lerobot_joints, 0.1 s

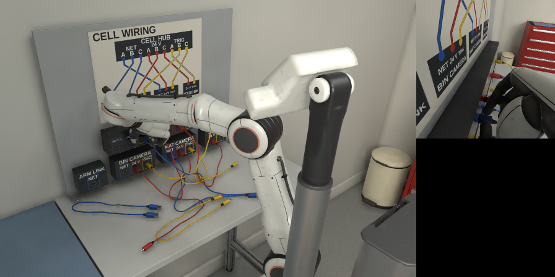R joints -21 14 86 -76 93 108, 696 47 161, 49 -6 -87, -7 -100 3, 4, tips 20 48 155, 26 82 157, 9 64 89, -14 61 79, -32 59 72. Torso joints 339. Base. Camera -318 573 772, 69 -55 -47, -62 -79 1
{"j1.pos": -21.3, "j2.pos": 14.3, "j3.pos": 86.3, "j4.pos": -76.1, "j5.pos": 92.7, "j6.pos": 107.6, "grip.pos": 3, "thumb_x.pos": 20.2, "thumb_y.pos": 47.7, "thumb_z.pos": 154.6, "index_x.pos": 25.8, "index_y.pos": 82.0, "index_z.pos": 156.9, "middle_x.pos": 9.1, "middle_y.pos": 63.6, "middle_z.pos": 89.1, "ring_x.pos": -14.4, "ring_y.pos": 61.0, "ring_z.pos": 79.4, "little_x.pos": -31.6, "little_y.pos": 59.1, "little_z.pos": 72.1, "t1.pos": 339.0, "forward.pos": 0.0, "left.pos": 0.0, "turn_left.pos": 0.0}

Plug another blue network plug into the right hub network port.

{"j1.pos": -21.6, "j2.pos": 12.0, "j3.pos": 86.7, "j4.pos": -76.3, "j5.pos": 94.6, "j6.pos": 105.5, "grip.pos": 6, "thumb_x.pos": 21.2, "thumb_y.pos": 43.7, "thumb_z.pos": 154.6, "index_x.pos": 24.7, "index_y.pos": 86.0, "index_z.pos": 156.9, "middle_x.pos": 9.1, "middle_y.pos": 63.1, "middle_z.pos": 92.0, "ring_x.pos": -14.4, "ring_y.pos": 60.2, "ring_z.pos": 81.8, "little_x.pos": -30.8, "little_y.pos": 58.1, "little_z.pos": 74.0, "t1.pos": 339.1, "forward.pos": 0.0, "left.pos": 0.0, "turn_left.pos": 0.0}
